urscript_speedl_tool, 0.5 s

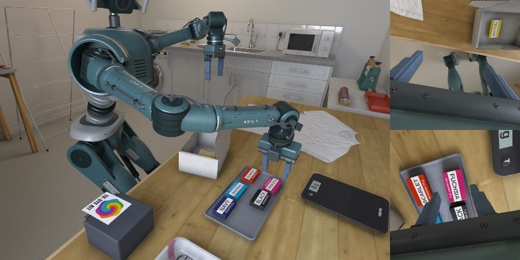R 269 433 606, 12 98 15, 79 0 -62, 54. L 89 219 982, 4 100 -6, -49 -4 -87, 110. Base. Camera 506, 1 44 90, 100 -3 0

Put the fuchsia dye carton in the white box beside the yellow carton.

speedl(in_tool([-0.016, -0.002, 0.083, 0.00, 0.00, 0.00]), a=5) # right
rq_move(129) # right
speedl(in_tool([0.000, 0.000, 0.000, 0.00, 0.00, 0.00]), a=5) # left
rq_move(0) # left
set_base([0.000, 0.000, 0.000])
